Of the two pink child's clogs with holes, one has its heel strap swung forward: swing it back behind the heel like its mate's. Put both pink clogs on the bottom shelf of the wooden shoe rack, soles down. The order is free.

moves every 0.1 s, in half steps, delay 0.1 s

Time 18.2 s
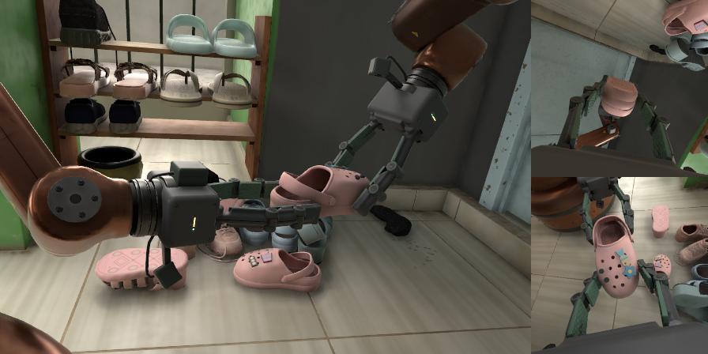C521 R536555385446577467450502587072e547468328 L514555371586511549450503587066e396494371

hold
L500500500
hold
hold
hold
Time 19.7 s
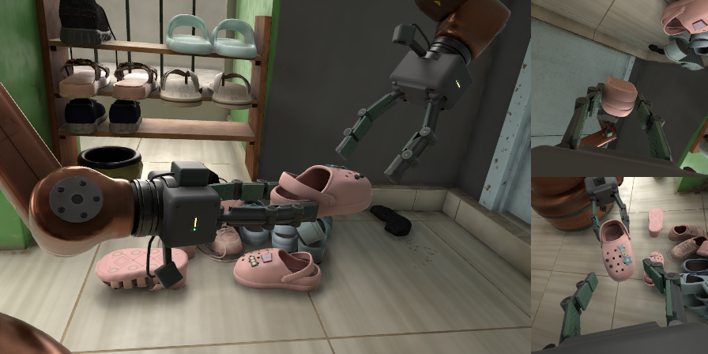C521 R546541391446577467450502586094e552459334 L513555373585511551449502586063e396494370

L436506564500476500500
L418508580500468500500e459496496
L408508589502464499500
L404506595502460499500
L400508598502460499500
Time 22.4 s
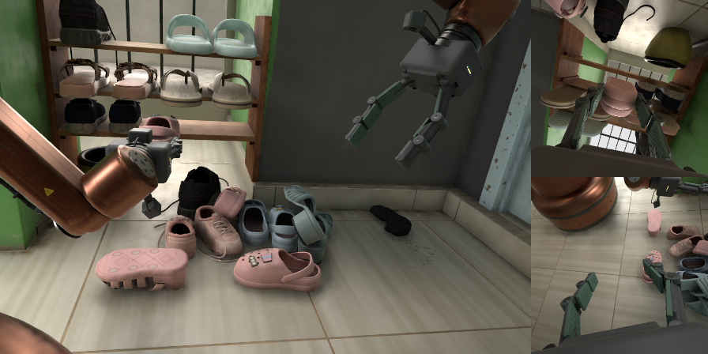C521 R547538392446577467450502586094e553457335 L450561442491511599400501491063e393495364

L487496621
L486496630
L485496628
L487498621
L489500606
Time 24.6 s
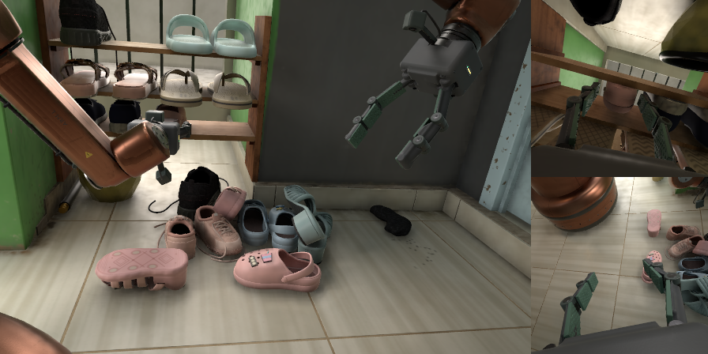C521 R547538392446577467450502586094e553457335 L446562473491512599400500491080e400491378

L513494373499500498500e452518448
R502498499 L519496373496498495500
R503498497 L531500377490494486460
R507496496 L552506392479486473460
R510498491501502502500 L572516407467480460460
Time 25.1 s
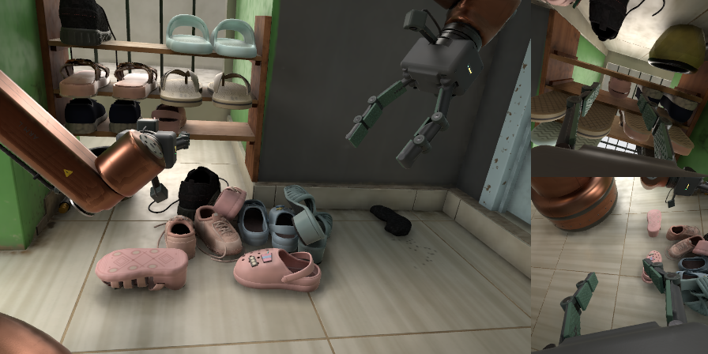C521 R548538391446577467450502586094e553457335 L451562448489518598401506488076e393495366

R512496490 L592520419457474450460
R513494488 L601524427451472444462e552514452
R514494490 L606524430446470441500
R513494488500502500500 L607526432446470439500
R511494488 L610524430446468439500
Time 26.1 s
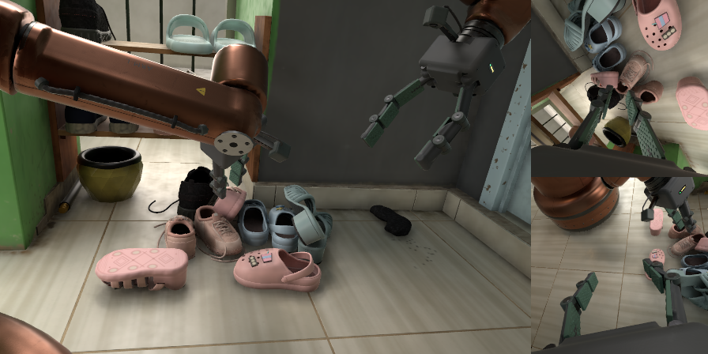C521 R553536387444577468451501587094e558459329 L494572419496585553444542428030e419497348

R514494490 L613528425442456453500e585482482
R514494490 L609528427442456455500e578480488
R512494490500502500500 L608528429445458456500
R511494488 L601524433447460458500
R507496489 L582520446456468465500
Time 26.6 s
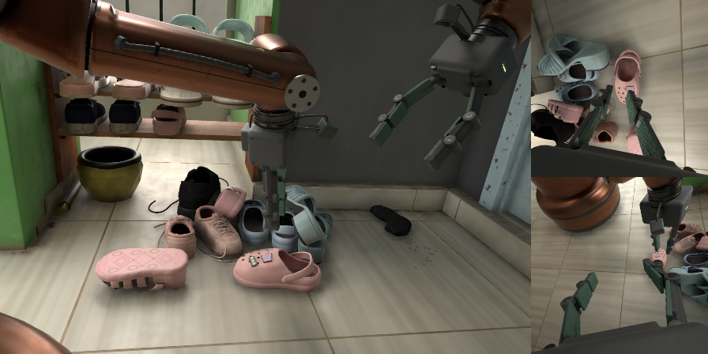C521 R555536385443576468453501588094e560459327 L516578404515597517481519404030e435493346

R506496492 L557512461469476474500
R503496497 L531506480483488486500
L514502491
hold
hold
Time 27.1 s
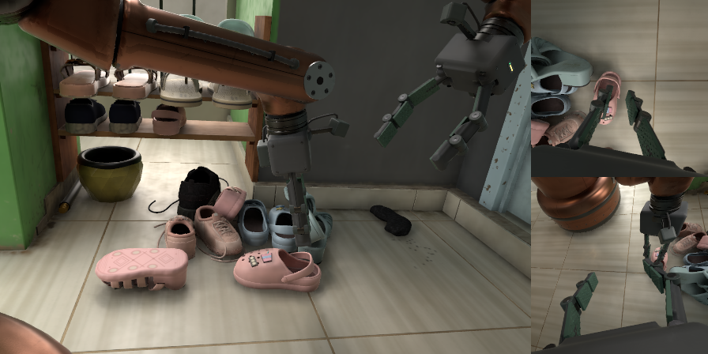C521 R556535384443576468453501588094e561459326 L524580399525597505492507401030e439492346

L500498500500500500500
hold
L500506500
L500518500500498500500
L500540500500496500500
L501566502499494498500
L501582504
L501584504500496500500
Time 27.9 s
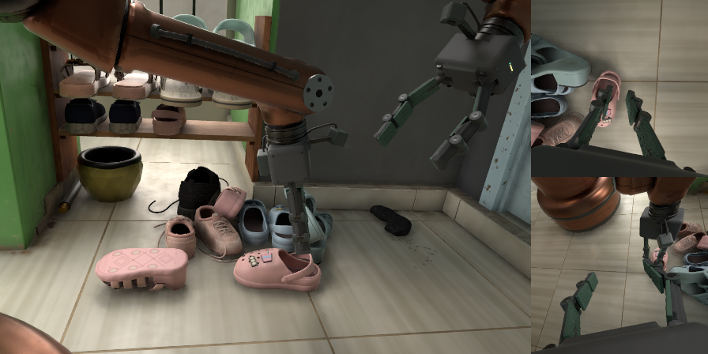C521 R556535384443576468453501588094e561459326 L524587400525597505495507400030e442490349

L501574502
L500562500
L500548500
L498534501
L500518500501498497470
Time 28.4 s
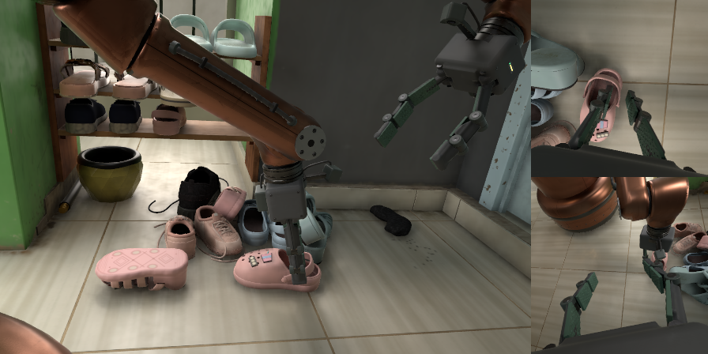C521 R556535384443576468453501588094e561459326 L524602400524597505496507400030e450485356

L500510500
hold
L500502500500500500500
hold
hold
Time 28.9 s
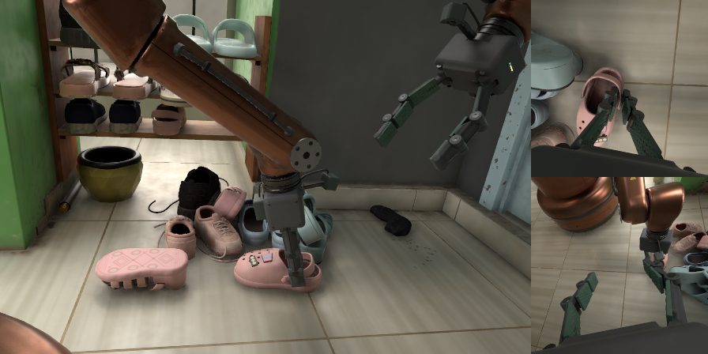C521 R556535384443576468453501588094e561459326 L524604400525597506497507400009e451484357

hold
hold
hold
L500488500
L500474500
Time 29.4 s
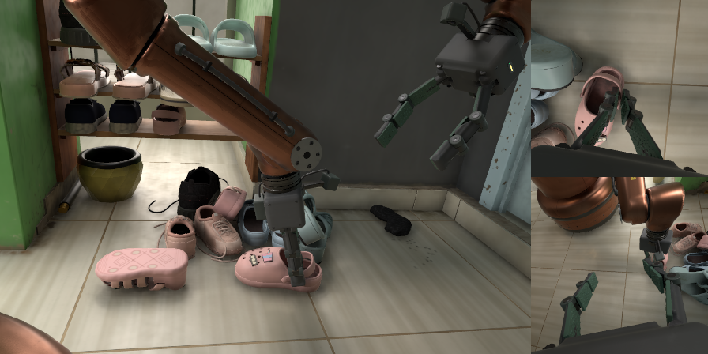C521 R556535384443576468453501588094e561459326 L524604400525597506497507400007e451485356

R501498497501502502500 L502446499e455530468
R503498497 L500420500e448532460
R505498496 L500392500e446532454
R505498496 L498378501
R503498497500502500500 L497372499500502500500
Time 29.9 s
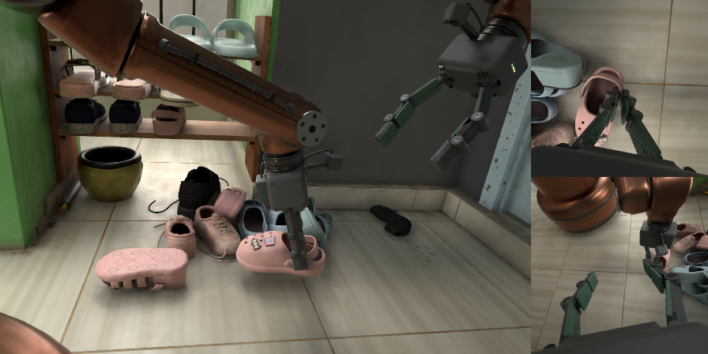C521 R557535384442575469453501589094e561459325 L524590400525597506497507400007e441491348

R503498495 L497374499499506503500
R503498495 L500388494499518503500
R505496496500502500500 L501404489499532503500
R505498496 L503430482500552500500e484506517
R503498497501502502500 L503448476500568500500e482506535
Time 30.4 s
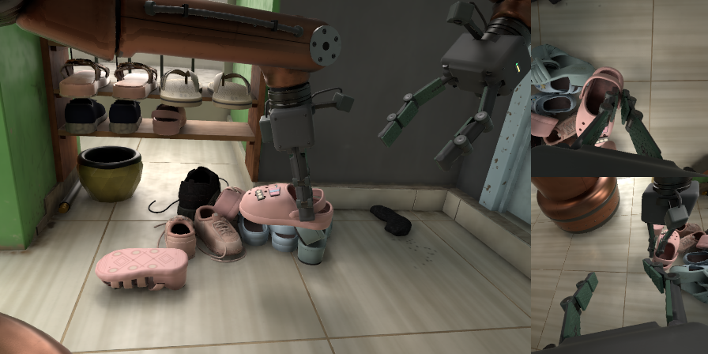C521 R558535383442575469454501589094e562459324 L524567399525597503486507401007e438492344

R503498497 L504464472500580500500
R503498497501502502500 L505470469500586500500
R503498497 L505472469500590500500
R503498497 L505474469498590501500
R503498497500502500500 L503474470498590501500
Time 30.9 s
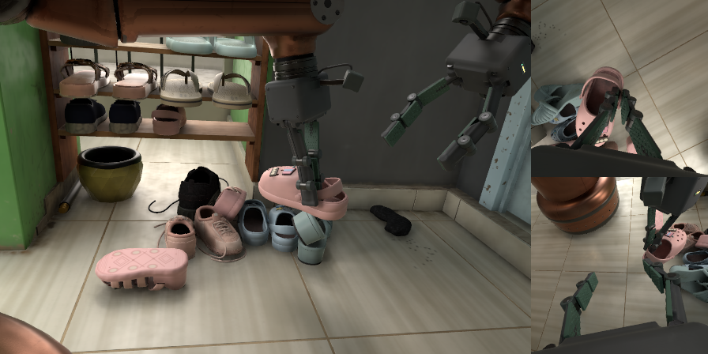C521 R558535382441575470456500590094e562460323 L525560393523597490435508424007e435492353

R503496497 L503474470498590501500e508486560
R505498494 L503474468500590500500e512484559
R503498495499502503500 L503474468501590502500e518480557
R505498496 L503474470501590502500
R503496497 L504472472501590504500
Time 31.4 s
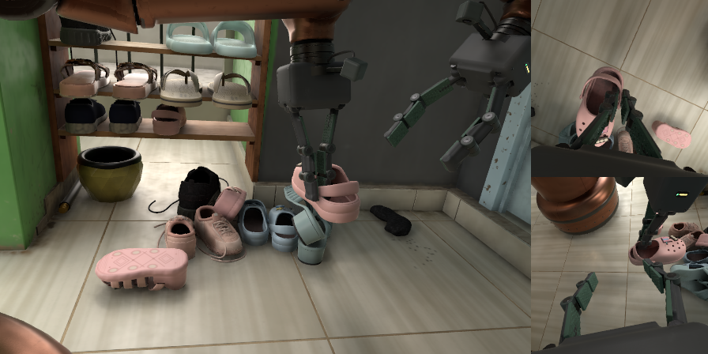C521 R559534381440574471457500590094e563460323 L526555387512597478403507478007e438489365

R503496497500502500500 L503472470501590504500
R503496497 L503472470501588504500
R503498497500502500500 L503474470501588504500
R503498497e511494495 L502474472501588504500
R503498497501502502500e515492493 L504474472503590503500
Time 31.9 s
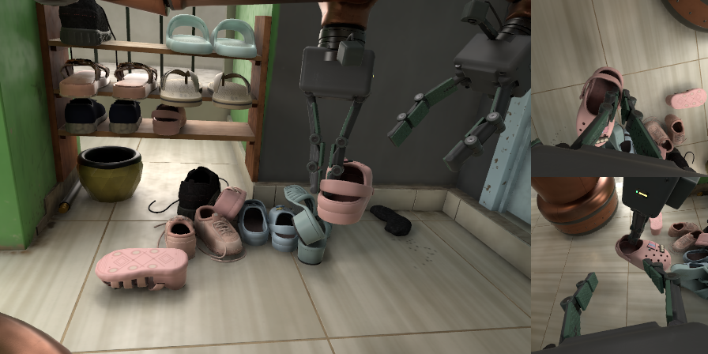C521 R560534381439574471458500591094e564460322 L527550380495597477409504540007e445483372

R505496496e517490493 L504474472503588503500
R503496497e511494495 L504474472501584504500
R503496497500502500500 L503478476501576504500
L502482480501560504500
R501500497 L500488487501542502500
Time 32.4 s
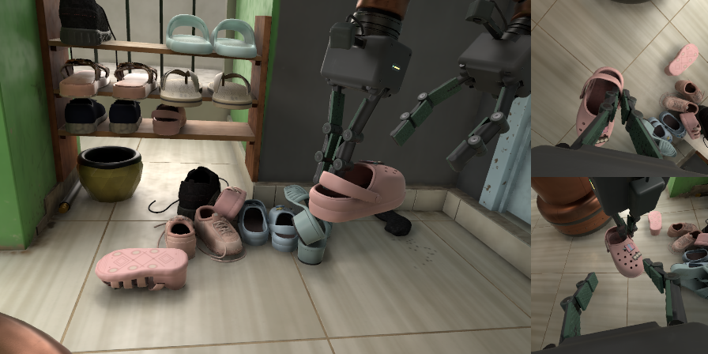C521 R561533380438574472459500591094e566458321 L528545375481597487447501585007e452478376

R501500497 L500492492
hold
L500498500500502500500
hold
hold
hold
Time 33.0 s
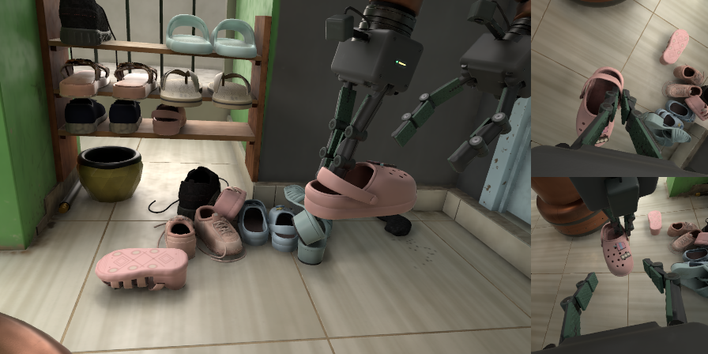C521 R561534380438574472459500591094e566458320 L528544374478597490459500591007e453477376

R488510495500502500500
R476526491498502501500
R459548481497504499500
R447564477497506499500
R444566473 L500498500
R451560477
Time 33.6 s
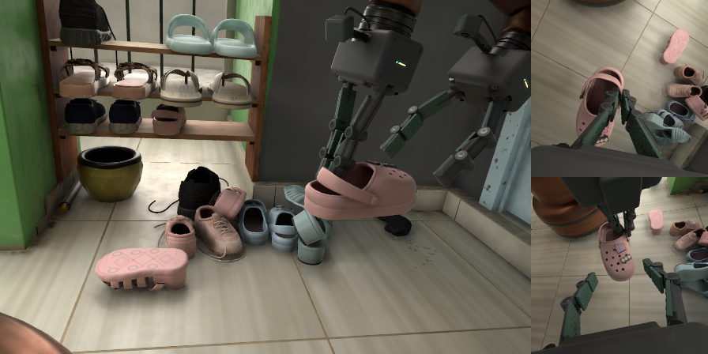C521 R555541377438574473461501592094e564465315 L528544374478597490459500591007e453477376

R464542484
R474528489500500500463
L500496500
hold
R498498501 L499494498
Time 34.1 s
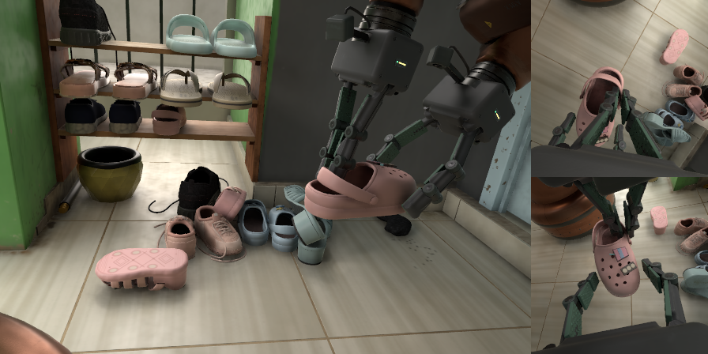C521 R548549374438573473462502592083e561469313 L528544374478597490459500591007e453477376

R500494500 L500494500
L501494497
R500492500 L501492497
hold
R498494501 L500494500500500500522
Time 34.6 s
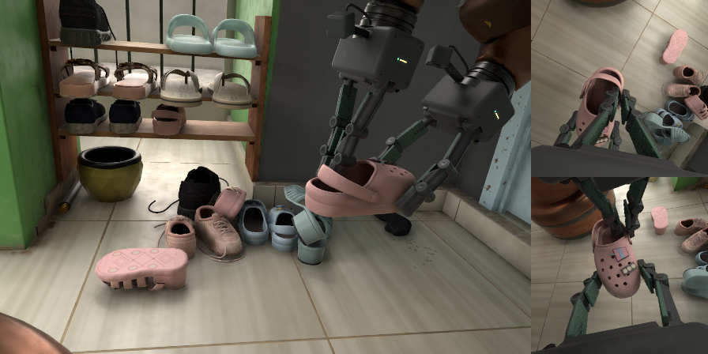C521 R548548374438574473462502592072e562469312 L528543374478597490459500591007e453477376

L500494500
L500492500
R500498500 L498478501
L498464501501500497500
L500450500502500493500e486500517
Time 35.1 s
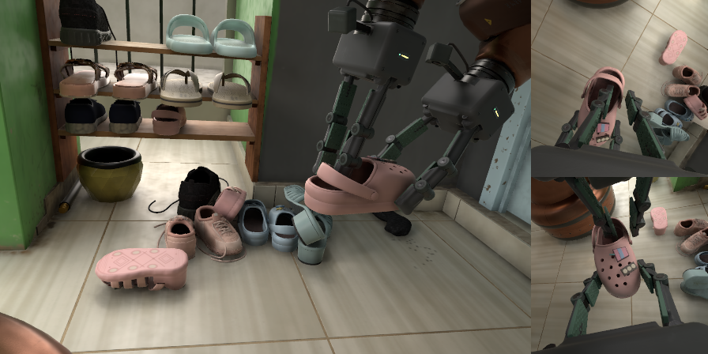C521 R548548374438574473462502593072e562469312 L528540374478597490459500591030e453477376

L499446498506500486540e472504525
R500498500 L501460491509502474540e451516525
L500480487514502464540
L501498483516502457540
L500504481517502455540
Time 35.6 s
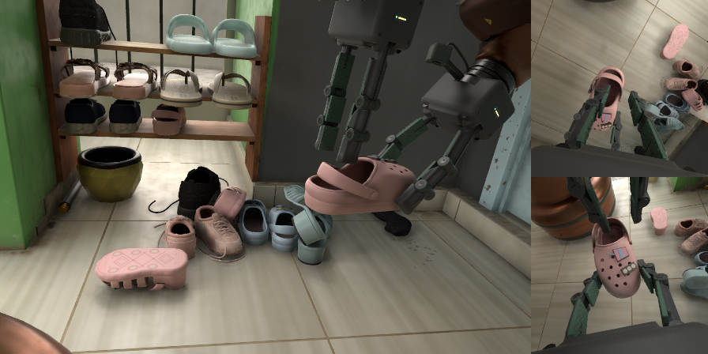C521 R548548374438574473462502592072e562469312 L528533372493600496460501592050e443481380

L500504481517502453534
L502504480519502452500
L501504483519502452500
L501506483519502452500
L500508485519500452500
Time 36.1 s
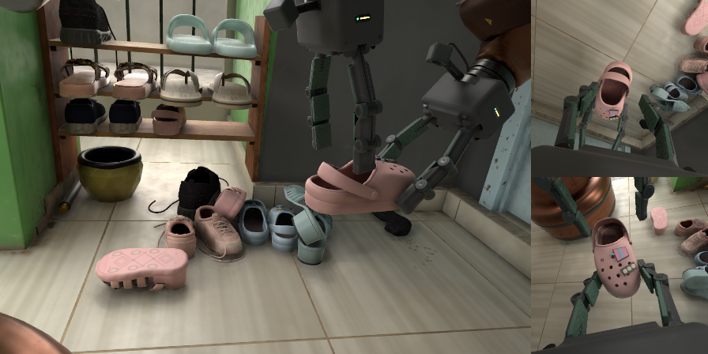C521 R548548374438574473462502592072e562469312 L528534369526596509461501592088e424489378

L500510485518500450500
L498514488518500450500
L495518491518500450500
L494522494519500452500
L492524496519500452500
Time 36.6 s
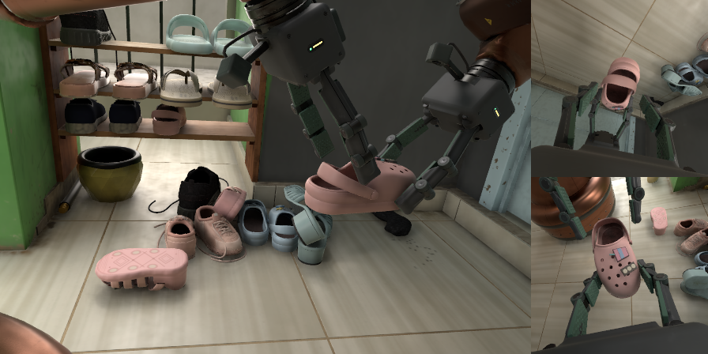C521 R548548374438574473462502592072e562469312 L528536367556580521462502592088e404494372

L492526496519500452500e413512449
L492524496518500450500e418512439
L491524497521500452500e429510426
L491524497519498452500e443508432
L490526495519500454500e466502464
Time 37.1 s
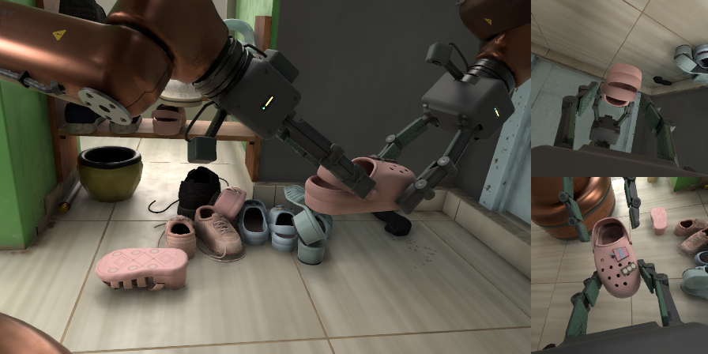C521 R548548374438574473462502592072e562469312 L527541366578554531462502592088e388496360

L490528495517500455500e490498507
L490530495518500457500e515494541
L492528494517500455500e538492555
L494518495517502459500e546494548
L497510497512502465460
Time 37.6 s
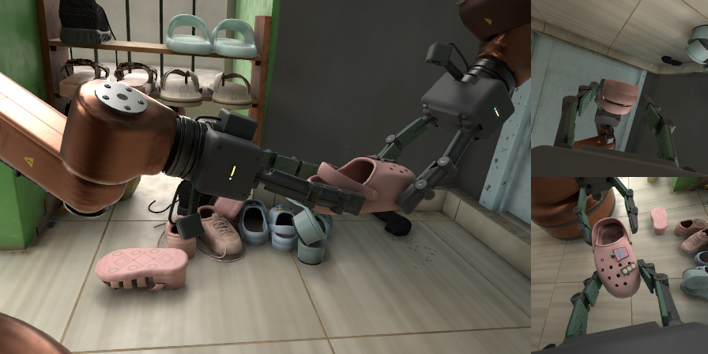C521 R548548374438574473462502592072e562469312 L525547365590523538461502592088e391495364

L499504496507502477500
L499502498503502489500
hold
hold
hold
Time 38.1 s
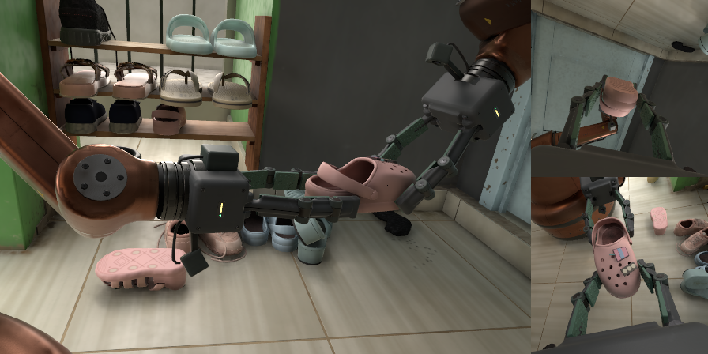C521 R548548374438574473462502592072e562469312 L524548365592510537462503593065e395495367

hold
hold
hold
R500498500500500500522
R503494501
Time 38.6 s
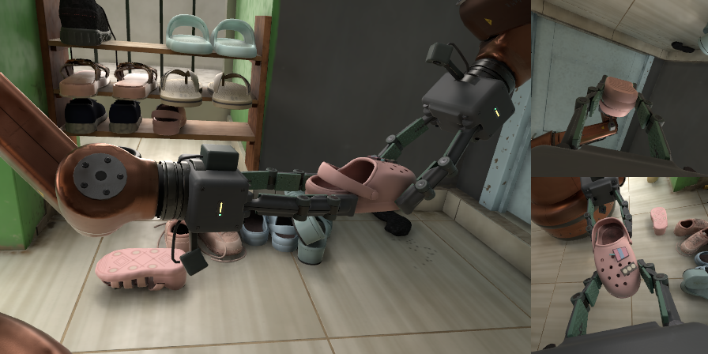C521 R548548374438574473462502593072e562469312 L524548365592510537462502593063e395495367

R514482504
R528466510
R550442520
R565424528 L498500501
R565424528 L492502509500496500500
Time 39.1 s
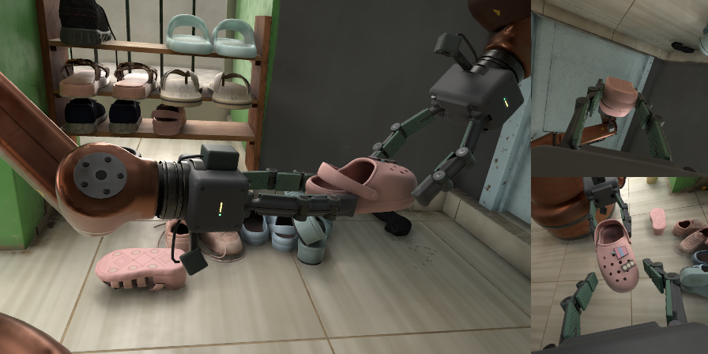C521 R553542376438573473462502593094e564464315 L524548365592510537463503593063e395495367

R553436521 L482504522500492500500
R529462512 L464508547500484500500
L446512569500478500500
L433514588502470499500
L422518599502466499500
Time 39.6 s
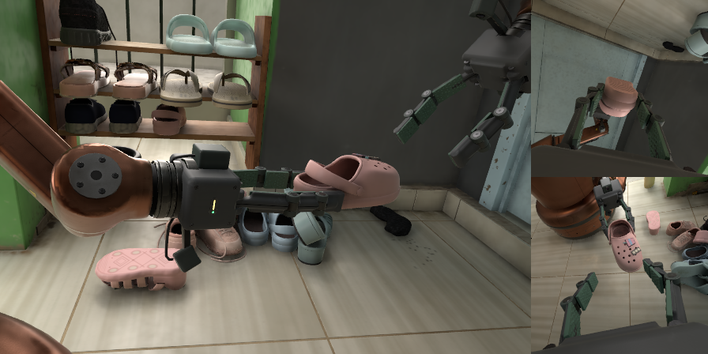C521 R561532380438573473462502593094e567459319 L518550372589510545455503589063e390495366

L417520605502464499500
L416520608500462500500
L416520608500462500500
L416518608500462500500
L416520608501462502500
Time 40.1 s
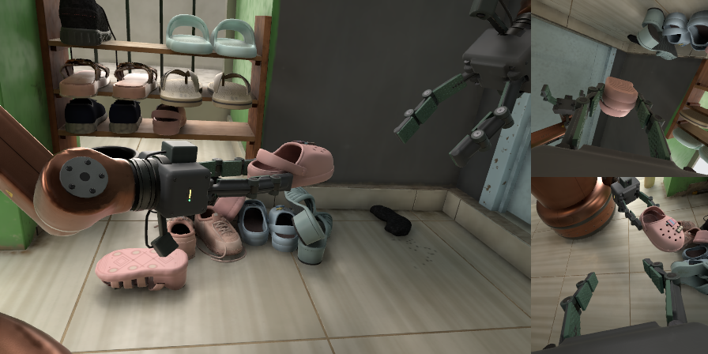C521 R561532380438573473462502593094e567459319 L502554394575510566434502575063e384494363

L416520608501464502500
L416520608501464502500
L416518608502462499500
L418516607502460499500
L420512608502456499500
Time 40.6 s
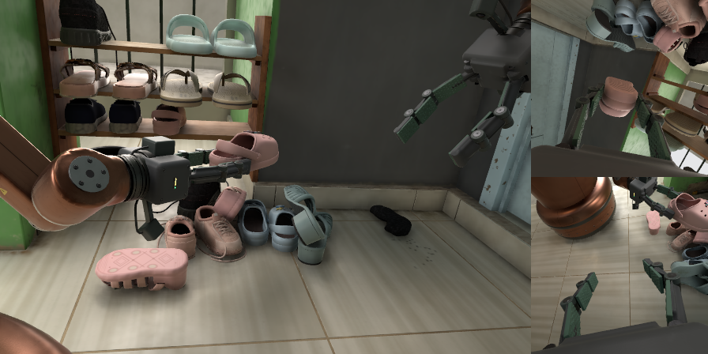C521 R561532380438574473462502593094e567459319 L484558416556510582417502556063e382494362

L421510610501454502500
L423508612501452502500
L433504602501456502500
L442502589500460500500
L457502565500470500500
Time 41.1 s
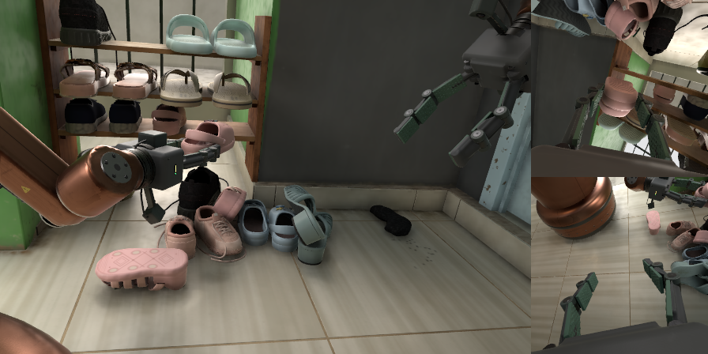C521 R561532380438574473462502593094e567459319 L469560438527510596404500527063e388496361

L472500544500478500500
L486500523
hold
hold
hold
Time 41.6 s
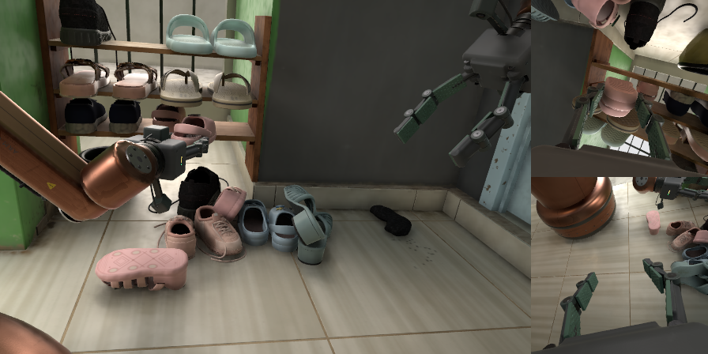C521 R561532380438574473462502593094e567459319 L464560445515510598401500515063e391496361

L501498516
L505498536500498500500
L511498570
L517498597
L521498617500496500500
L522498625
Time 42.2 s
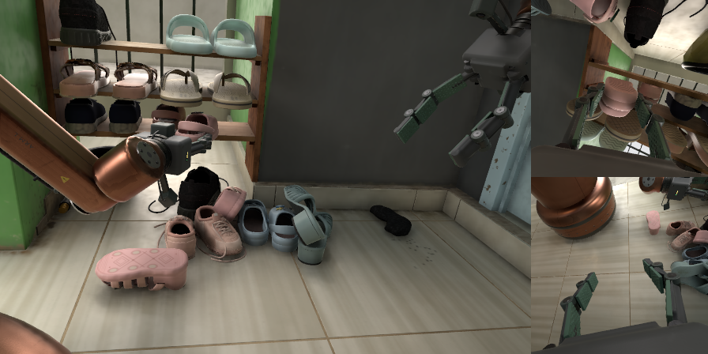C521 R561532380438574473462502593094e567459319 L466560456514510598401500514063e398494369

L521498621498496501500
L519500616
L514502600
L513506584
L509508556
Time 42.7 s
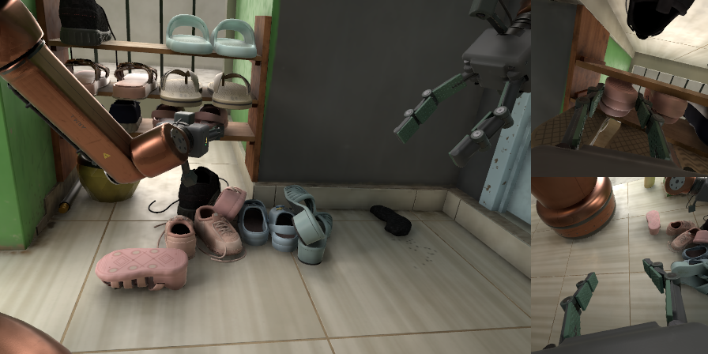C521 R561532380438574473462502593094e567459319 L469561480513510599401500513063e416489381

L506508532500498500517
L500506513
L501504504
L499502503
hold
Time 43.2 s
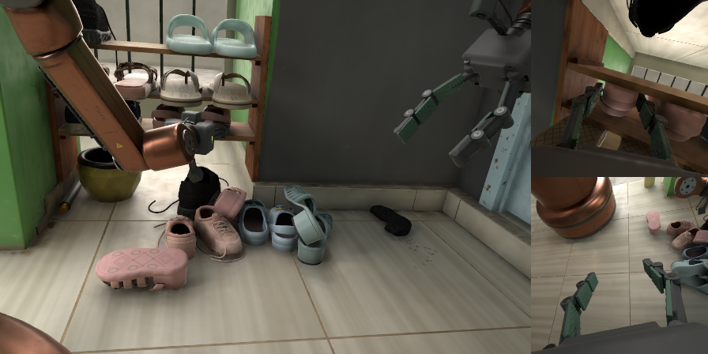C521 R561532380438574473462502593094e567459319 L470562486512510599401500512078e426486383

hold
hold
hold
hold
L499498490
L497498476
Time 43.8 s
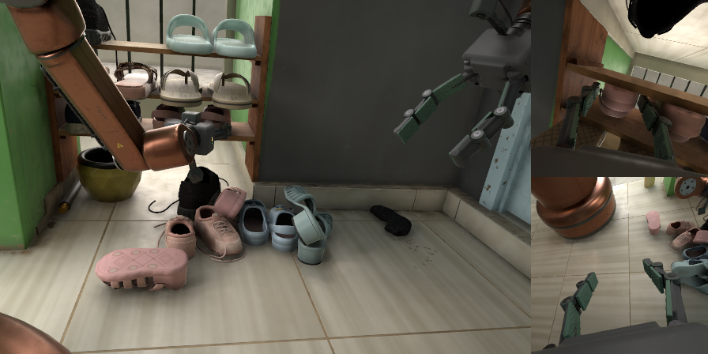C521 R561532380438573473462502593094e567459319 L470562486512510599401500512080e426486383

L493498452
L490498428
L486496402
L483494384
L481492376
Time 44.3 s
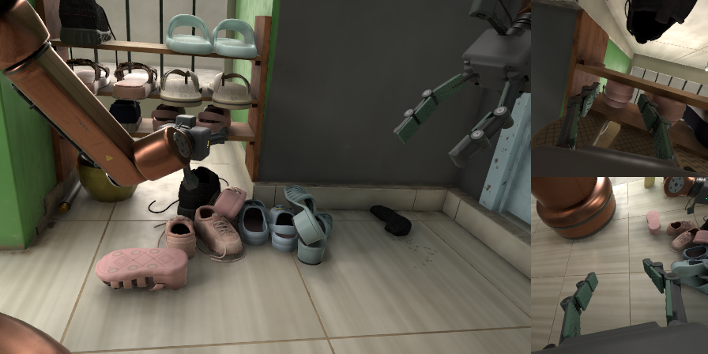C521 R561532380438573473462502593094e567459319 L469562471512511599401500512080e409492375

L484492379
L488494399
L492496425
L495498458
hold
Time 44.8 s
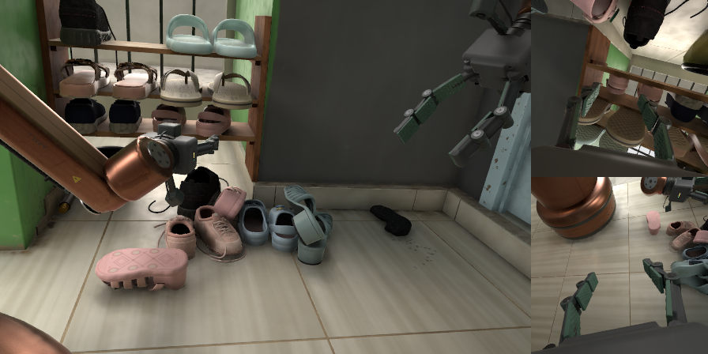C521 R561532380438573473462502593094e567459319 L466561452512511599401500512080e398496365

hold
hold
hold
hold
hold
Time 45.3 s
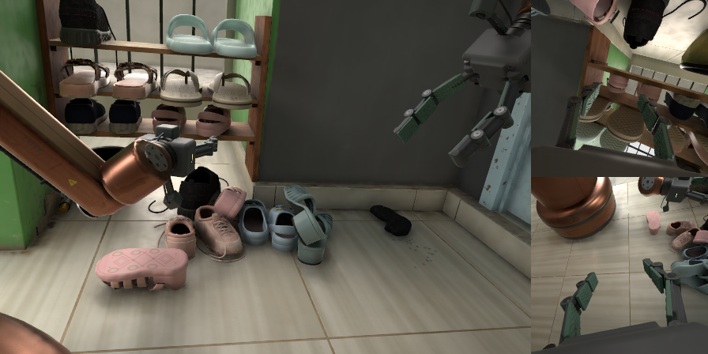C521 R561532380438574473462502593094e567459319 L466561451512510599401500512080e398496364

hold
hold
hold
hold
hold
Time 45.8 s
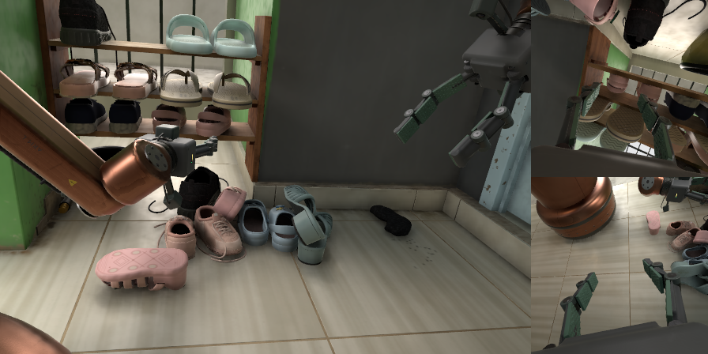C521 R561532380438574473462502593094e567459319 L466561451512510599401500512080e398496364

done
